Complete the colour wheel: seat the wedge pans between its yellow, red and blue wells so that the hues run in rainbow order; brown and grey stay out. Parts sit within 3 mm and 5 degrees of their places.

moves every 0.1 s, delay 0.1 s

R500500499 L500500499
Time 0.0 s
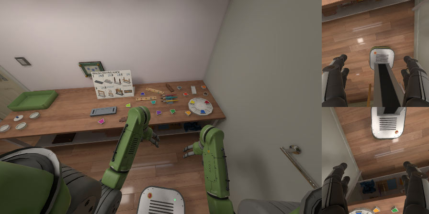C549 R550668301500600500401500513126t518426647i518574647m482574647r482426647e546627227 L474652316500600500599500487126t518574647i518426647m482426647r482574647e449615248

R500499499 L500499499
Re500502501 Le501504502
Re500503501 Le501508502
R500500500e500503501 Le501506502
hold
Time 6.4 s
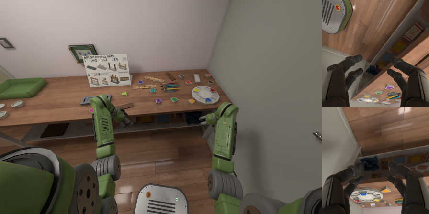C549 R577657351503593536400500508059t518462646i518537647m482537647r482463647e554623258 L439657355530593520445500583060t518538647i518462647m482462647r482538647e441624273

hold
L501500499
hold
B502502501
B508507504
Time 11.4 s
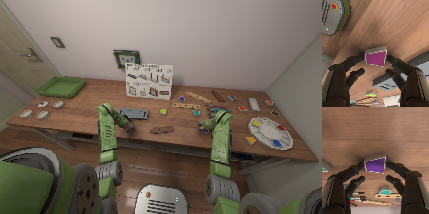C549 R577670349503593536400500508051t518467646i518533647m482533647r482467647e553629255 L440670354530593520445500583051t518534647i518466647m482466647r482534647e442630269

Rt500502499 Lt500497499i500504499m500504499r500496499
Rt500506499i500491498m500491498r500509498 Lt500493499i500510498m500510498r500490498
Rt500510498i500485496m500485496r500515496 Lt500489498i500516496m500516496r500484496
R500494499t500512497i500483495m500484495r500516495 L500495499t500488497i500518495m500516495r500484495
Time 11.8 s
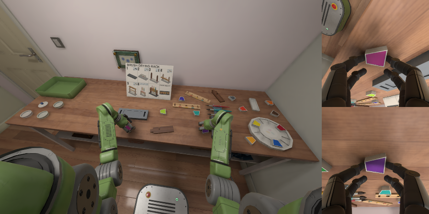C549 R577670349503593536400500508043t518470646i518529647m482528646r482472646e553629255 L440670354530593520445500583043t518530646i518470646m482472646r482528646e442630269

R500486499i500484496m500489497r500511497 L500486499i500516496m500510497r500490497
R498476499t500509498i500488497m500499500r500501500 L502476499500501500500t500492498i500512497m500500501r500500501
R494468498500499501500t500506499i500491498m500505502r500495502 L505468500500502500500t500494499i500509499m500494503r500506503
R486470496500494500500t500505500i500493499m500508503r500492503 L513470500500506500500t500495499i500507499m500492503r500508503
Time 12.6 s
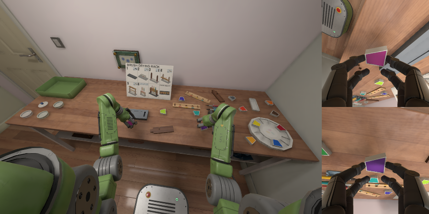C549 R568655347498593536400500492042t518471647i518529647m482522646r482478646e552624255 L450656354532594515459500591042t518529647i518471647m482478646r482522646e443623274

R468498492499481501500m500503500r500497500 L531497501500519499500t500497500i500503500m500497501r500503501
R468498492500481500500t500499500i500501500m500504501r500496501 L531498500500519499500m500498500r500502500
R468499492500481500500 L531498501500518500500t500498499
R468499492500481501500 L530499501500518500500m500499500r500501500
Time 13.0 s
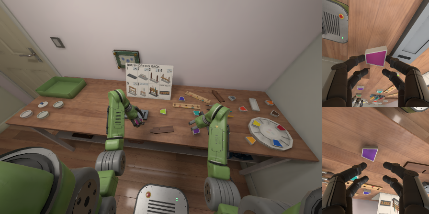C549 R553654344488593533407500464037t518473646i518526646m482526646r482474646e550624252 L463655355535593505486500599043t518529647i518470647m482475646r482525646e446620279

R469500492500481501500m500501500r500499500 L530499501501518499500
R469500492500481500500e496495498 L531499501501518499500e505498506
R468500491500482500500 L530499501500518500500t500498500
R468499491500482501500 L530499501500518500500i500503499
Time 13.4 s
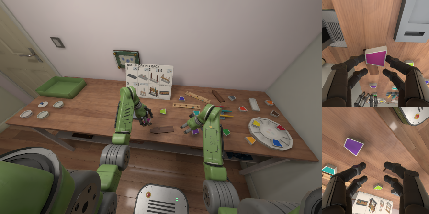C549 R539655341478593528421500439040t518471647i518528647m482528647r482472647e548623251 L477655355536593495514500599043t518529647i518470647m482474646r482526646e451617284

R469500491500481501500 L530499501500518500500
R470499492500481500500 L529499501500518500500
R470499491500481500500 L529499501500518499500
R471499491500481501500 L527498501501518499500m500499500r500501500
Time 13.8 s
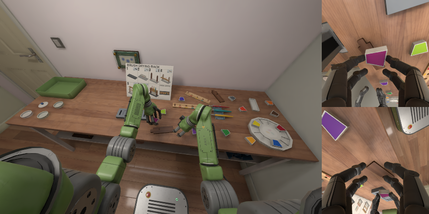C549 R525655337471593521441500419041t518471647i518528647m482528647r482472647e546622251 L490655356532593485541501591043t518530647i518470647m482474646r482526646e457613291

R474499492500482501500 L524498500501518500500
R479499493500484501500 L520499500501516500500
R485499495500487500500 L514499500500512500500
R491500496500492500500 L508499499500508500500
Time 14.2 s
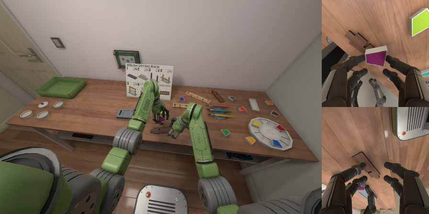C549 R513655334466593512466500406041t518471647i518528647m482528647r482472647e544620253 L501655356527593477564500577043t518530647i518470647m482473646r482527646e463608297

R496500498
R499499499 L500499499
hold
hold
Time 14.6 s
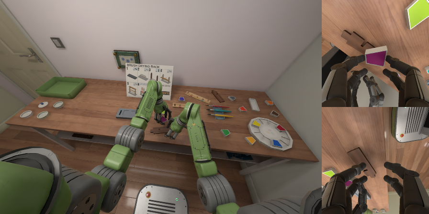C549 R511655333466593510472500404041t518471647i518528647m482528647r482472647e543620254 L503655356525593475570501572043t518530647i518470647m482473646r482527646e465606298

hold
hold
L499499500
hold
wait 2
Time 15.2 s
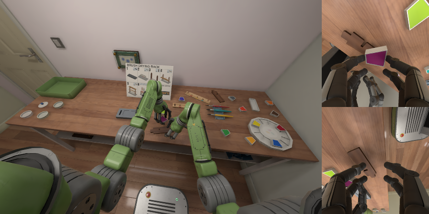C549 R511655333465593510472500404041t518471647i518528647m482528647r482472647e543620254 L503655356525593475570500572043t518530647i518470647m482473646r482527646e465606299

R507500501499503498500t500495500i500506500m500506500r500494500 L500499498
R516500503498506496500t500491500i500510500m500510500r500490500 L501499498501499499500
R529500506498510493500
R539500508497513491500 L500500498500500500500
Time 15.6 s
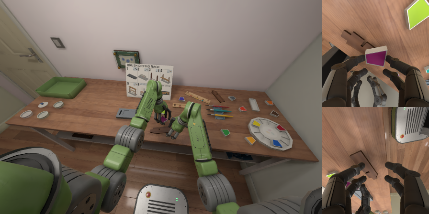C549 R514655334469594510468499405049t518467647i518532647m482532647r482468647e544619255 L503655356526593476569500572043t518530647i518470647m482473646r482527646e464606298

R542501507496514491500t500498500
R540502506496514491500 L500499499
R530501504496511493500
R518500501497511495500
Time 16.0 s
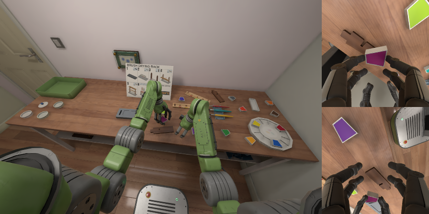C549 R532656337483598510449500414059t518462647i518538647m482538647r482462647e546617257 L503655356526593476569500572043t518530647i518470647m482473646r482527646e464607298

R507500499498523497500e499501501
R501499499499537498500e498506497 Le500497501
R499499499500543499500
R501500499501541500500
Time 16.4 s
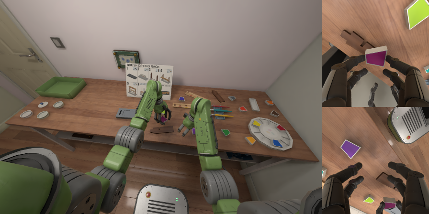C549 R537655338491599510422500437059t518462647i518538647m482538647r482462647e546617258 L503655356526593475569500572043t518530647i518470647m482473646r482527646e464606298

R507500502502528501500
R515501507504515501500
R528504513507511501500
R537508516509513502500
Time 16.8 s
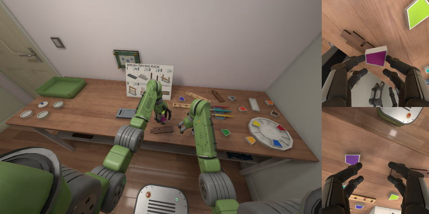C549 R541656340496599517403500477059t518462647i518538647m482538647r482462647e546621257 L503654356526593475569500572043t518530647i518470647m482473646r482527646e464605298

R538512514510514502500
R533514510510514501500
R523512506509511500500
R513508502506508499500
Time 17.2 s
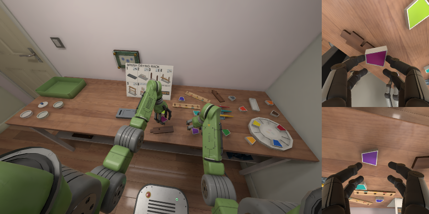C549 R556661346498595530400499497059t518462647i518538647m482538647r482462647e549627255 L503654356526593476569500572043t518530647i518470647m482473646r482527646e464605298

R506504500503504499500
hold
hold
hold
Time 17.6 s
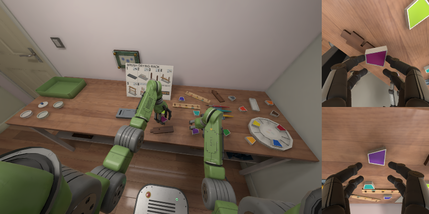C549 R560663348501593536400500504059t518462647i518538647m482538647r482462647e549630253 L503654356526593475569500572043t518530647i518470647m482473646r482527646e464605298

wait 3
R497507499
R495514498
R497516498
R499514498
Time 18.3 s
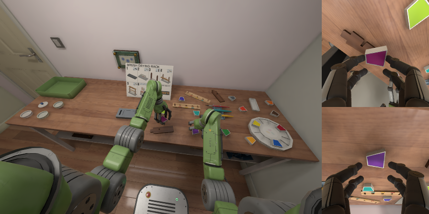C549 R559666347501593536400500504059t518462647i518538647m482538647r482462647e549631252 L503654356526593476569500572043t518530647i518470647m482473646r482527646e464605298

R500507499
hold
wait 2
Rt500505500i500495500m500495500r500505500
hold
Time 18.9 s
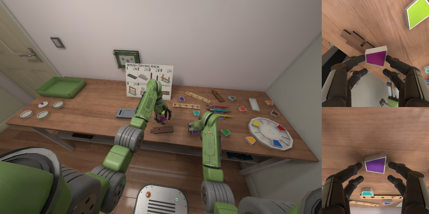C549 R559670347501593536400500504059t518462647i518538647m482538647r482462647e549632251 L503654356526593476569500572043t518530647i518470647m482473646r482527646e464605298

Rt500505500i500495500m500495500r500505500
Rt500505500i500495500m500495500r500505500
Rt500505500i500495500m500495500r500505500
Rt500503499i500496499m500495499r500505499
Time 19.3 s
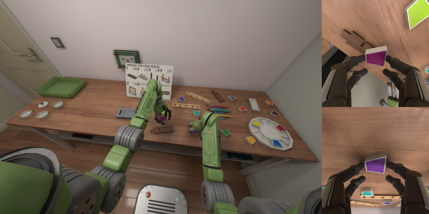C549 R559670347501593536400500504049t518468647i518533647m482533647r482467647e549632251 L503654356526593475569500572043t518530647i518470647m482473646r482527646e464605298

Rt500507499i500490498m500489498r500511498
R499498499t500511497i500484496m500484496r500516496
R499491499t500512497i500483496m500485496r500515496e500494501 Le500501501
R499482499t500511498i500485497m500492498r500508498
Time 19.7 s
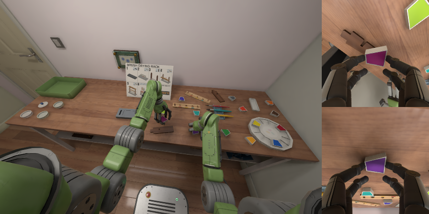C549 R559670347501593536400500504041t518471646i518529646m482522645r482478645e549632251 L503654356526593475569500572043t518530647i518470647m482473646r482527646e464605298

R493471500t500508499i500489498m500501501r500499501
R484464500t500506499i500492499m500506502r500494502
R470471502t500505499i500493499m500507502r500493502
R457485503t500504499i500494499m500507502r500493502
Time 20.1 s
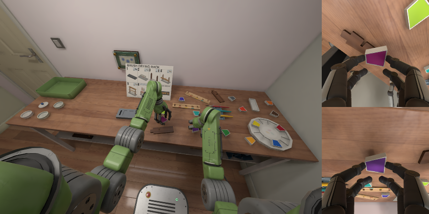C549 R556660347501593536400500504041t518472647i518529647m482517644r482483644e548629253 L503655356526593476569500572043t518530647i518470647m482473646r482527646e464607298

R455493503t500503499i500495499r500495501
R461496502i500496499m500504501r500496501
R472498501t500503499m500503500
R482499500m500503500r500497500
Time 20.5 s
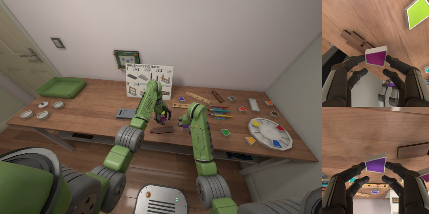C549 R538655349502593536400500504042t518471647i518530647m482523646r482477646e544627256 L503655356526593475569500572043t518530647i518470647m482473646r482527646e464607298

R491499499t500502500i500496500
Ri500497500
hold
hold
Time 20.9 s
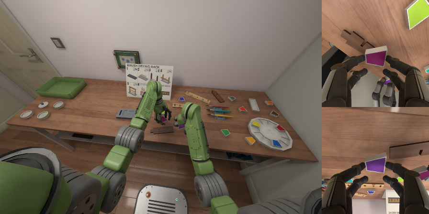C549 R533655349502593536400500504043t518471647i518530647m482526646r482474646e543627257 L503655356526593476569500572043t518530647i518470647m482473646r482527646e464607298

B501499498
B506497492
B512495483
B519492473
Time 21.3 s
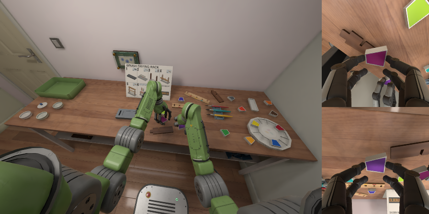C549 R533655349501593536400500504043t518471647i518530647m482526646r482474646e544627257 L503655356526593476569499572043t518530647i518470647m482473646r482527646e465607299

B525488464
B530485456
B534482449
B539480442
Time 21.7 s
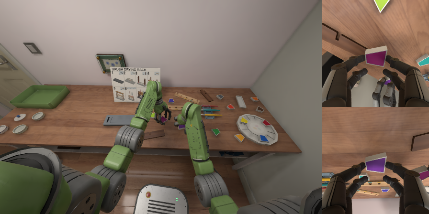C549 R533655350502593536400500504043t518471647i518530647m482526646r482474646e546627258 L504655356526593476569499572043t518530647i518470647m482473646r482527646e468607301

Rm500501500 B543478436
B546476431
B549474427
B551472424
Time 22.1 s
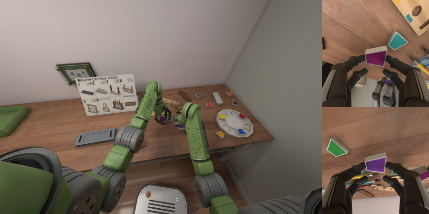C549 R533655350502593536400500504043t518471647i518530647m482527646r482474646e544627257 L504655356526593476569499572043t518530647i518470647m482473646r482527646e465607298

B552471421
B553471420
B553471420
B552472421
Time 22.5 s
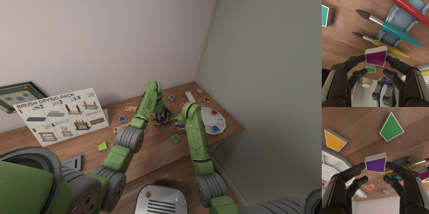C549 R533655349501593535400500504043t518471647i518530647m482527646r482474646e543627256 L503655356526593475569500572043t518530647i518470647m482473646r482527646e465606297

B551473423
B549474426
B546475430
B543477436
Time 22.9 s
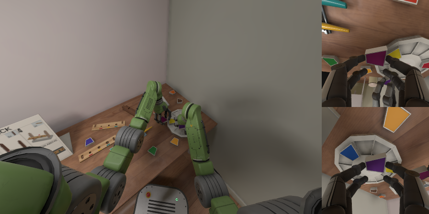C549 R533655349501593535400500504043t518471647i518530647m482527646r482474646e543627256 L503655355526593475569500572043t518530647i518470647m482473646r482527646e465606297

B539480442
B535482448
B530485455
B524488464
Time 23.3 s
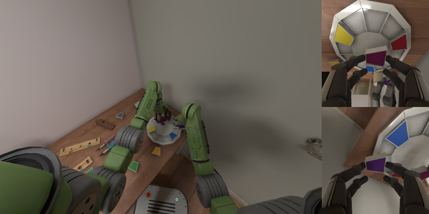C549 R533655349501594535400500504043t518471647i518530647m482527646r482474646e544627256 L503655355526593475569500572043t518530647i518470647m482473646r482527646e466606299

B518491473
R498498498501501499500 B512494482
B506498491
hold
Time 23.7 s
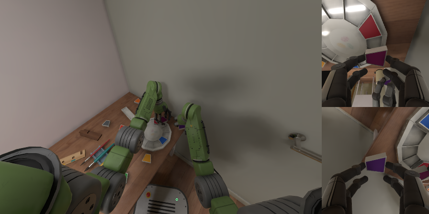C549 R532655349502593536400500504043t518471647i518530647m482527646r482474646e542627255 L503655355526593475569500572043t518530647i518470647m482473646r482527646e464606297

hold
hold
hold
hold
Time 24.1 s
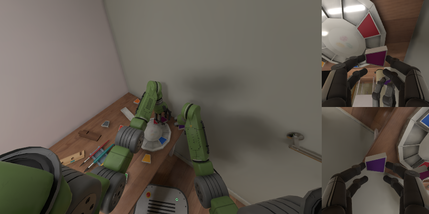C549 R533655349502593536400501505043t518471647i518530647m482527646r482474646e543627257 L504655356526593476569499572043t518530647i518470647m482473646r482527646e465607298

hold
hold
hold
R496499501501498500500 L495506497500499500500
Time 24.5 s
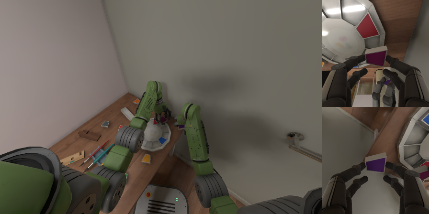C549 R533655349502593536400500505043t518471647i518530647m482527646r482474646e543627256 L503655356526593475569500572043t518530647i518470647m482473646r482527646e464607298

R493499503502496500500 L492514496
R493499503503495500500 L493517498
R494499503503496500500 L497515499
R497499501502497500500 L500509499
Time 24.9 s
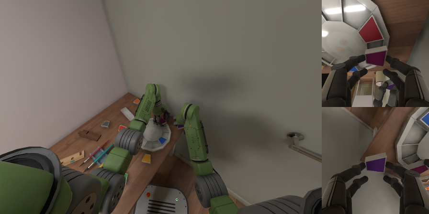C549 R531655351500592539400500500043t518471647i518530647m482527646r482474646e543628257 L501660355526593475568500573043t518530647i518470647m482473646r482527646e463610297

hold
hold
hold
hold
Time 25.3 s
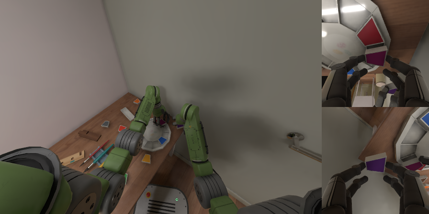C549 R530655351499592540400500497043t518471647i518530647m482527646r482474646e543628256 L501663355526593476568500573043t518530647i518470647m482473646r482527646e463611297

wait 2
L499503498500499500500
L498507497
L499508498
L500507499
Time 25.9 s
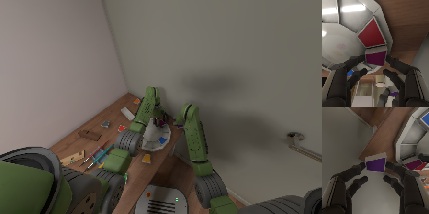C549 R530655351499592540400500497043t518471647i518530647m482527646r482474646e543628256 L501665355526593476568500573043t518530647i518470647m482473646r482527646e463612296

L500505500
L500504499
hold
hold
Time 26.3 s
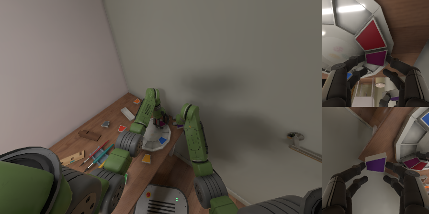C549 R530655351499592540400500497043t518471647i518530647m482527646r482474646e543628256 L501668355527593476568500573043t518530647i518470647m482473646r482527646e463613296

hold
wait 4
Lt500499500i500501500
Lt500499500i500500501
R500499499500500501500 Lt500501500i500499500m500499500r500501500
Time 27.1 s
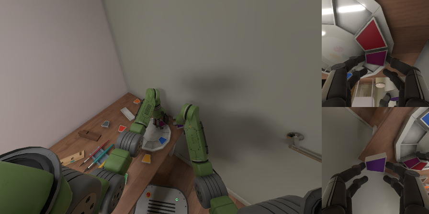C549 R530655351499592540400500497043t518471647i518530647m482527646r482474646e543628256 L501668355526593476568500573044t518530647i518470647m482473646r482527646e463614296

R499499499 L500498498t500502500i500498500m500498500r500502500
R493499499498498500500 L499491498t500503500i500497500m500497500r500503500
R485500499495495499500 L495481498500498500500t500503500i500497500m500496500r500504500
R474500498491491499500 L479477497501493501500t500507500i500492500m500491500r500509500
